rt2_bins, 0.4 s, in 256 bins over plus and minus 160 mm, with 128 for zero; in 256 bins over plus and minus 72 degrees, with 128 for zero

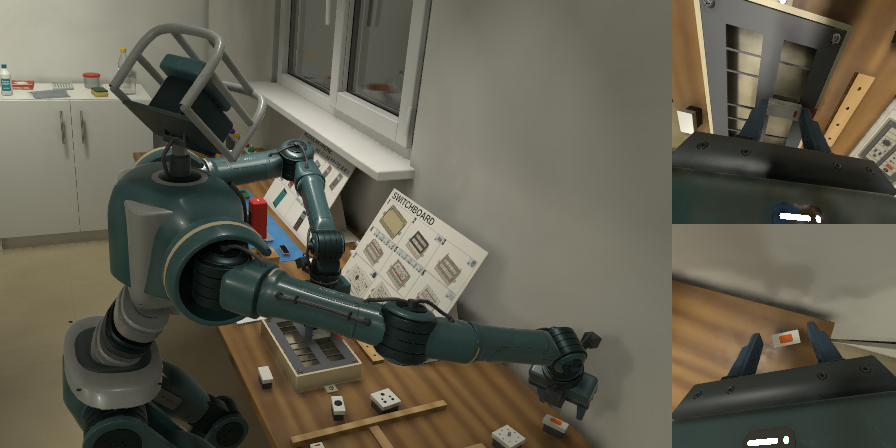R 667 -438 70, 47 24 -85, 46 -89 0, 62. L 328 -41 59, 0 0 -100, 100 0 0, 44. Base. Camera -194 -1115 814, 41 83 -38, 91 -41 9

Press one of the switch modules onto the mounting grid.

0 128 128 128 128 128 128 110 128 128 128 128 128 128 118 128 128 128
